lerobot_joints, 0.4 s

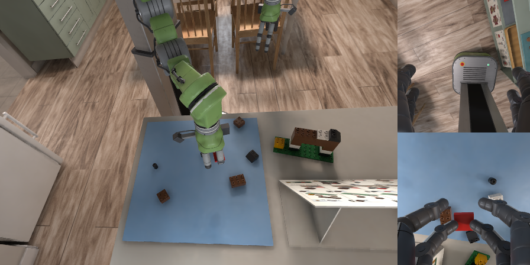R joints 45 -10 54 71 114 155 -55, 370 -487 993, 0 -1 -100, -56 83 -1, 40, tips 19 -28 147, 18 28 147, -18 16 149, -18 -16 149. L joints -15 -47 81 76 125 141 -130, 370 117 987, 0 0 -100, 0 -100 0, 126, tips 18 74 147, 18 -74 147, -18 -74 147, -18 74 147. Torso joints 819. Base. Camera 526 -744 1565, -33 46 -83, 90 42 -13
{"right_j1.pos": 44.7, "right_j2.pos": -9.6, "right_j3.pos": 54.3, "right_j4.pos": 70.9, "right_j5.pos": 114.0, "right_j6.pos": 154.5, "right_j7.pos": -54.7, "right_grip.pos": 31, "right_thumb_x.pos": 18.7, "right_thumb_y.pos": -27.8, "right_thumb_z.pos": 146.9, "right_index_x.pos": 18.4, "right_index_y.pos": 27.9, "right_index_z.pos": 146.7, "right_middle_x.pos": -18.4, "right_middle_y.pos": 16.3, "right_middle_z.pos": 148.7, "right_ring_x.pos": -18.4, "right_ring_y.pos": -16.4, "right_ring_z.pos": 148.7, "left_j1.pos": -15.4, "left_j2.pos": -47.1, "left_j3.pos": 80.8, "left_j4.pos": 75.8, "left_j5.pos": 125.1, "left_j6.pos": 141.2, "left_j7.pos": -129.5, "left_grip.pos": 100, "left_thumb_x.pos": 18.4, "left_thumb_y.pos": 74.0, "left_thumb_z.pos": 146.6, "left_index_x.pos": 18.4, "left_index_y.pos": -74.1, "left_index_z.pos": 146.5, "left_middle_x.pos": -18.4, "left_middle_y.pos": -74.1, "left_middle_z.pos": 146.5, "left_ring_x.pos": -18.4, "left_ring_y.pos": 74.1, "left_ring_z.pos": 146.5, "t1.pos": 819.2, "forward.pos": 0.0, "left.pos": 0.0, "turn_left.pos": 0.0}

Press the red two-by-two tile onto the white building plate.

{"right_j1.pos": 33.0, "right_j2.pos": -1.7, "right_j3.pos": 56.0, "right_j4.pos": 63.6, "right_j5.pos": 105.9, "right_j6.pos": 163.7, "right_j7.pos": -42.3, "right_grip.pos": 31, "right_thumb_x.pos": 18.7, "right_thumb_y.pos": -27.4, "right_thumb_z.pos": 146.8, "right_index_x.pos": 18.4, "right_index_y.pos": 28.1, "right_index_z.pos": 146.8, "right_middle_x.pos": -18.4, "right_middle_y.pos": -0.6, "right_middle_z.pos": 142.2, "right_ring_x.pos": -18.4, "right_ring_y.pos": 0.6, "right_ring_z.pos": 142.1, "left_j1.pos": -15.3, "left_j2.pos": -47.2, "left_j3.pos": 80.8, "left_j4.pos": 75.9, "left_j5.pos": 125.2, "left_j6.pos": 141.2, "left_j7.pos": -129.5, "left_grip.pos": 100, "left_thumb_x.pos": 18.4, "left_thumb_y.pos": 74.0, "left_thumb_z.pos": 146.6, "left_index_x.pos": 18.4, "left_index_y.pos": -74.1, "left_index_z.pos": 146.5, "left_middle_x.pos": -18.4, "left_middle_y.pos": -74.1, "left_middle_z.pos": 146.5, "left_ring_x.pos": -18.4, "left_ring_y.pos": 74.1, "left_ring_z.pos": 146.5, "t1.pos": 819.2, "forward.pos": -0.1, "left.pos": 0.0, "turn_left.pos": 0.0}
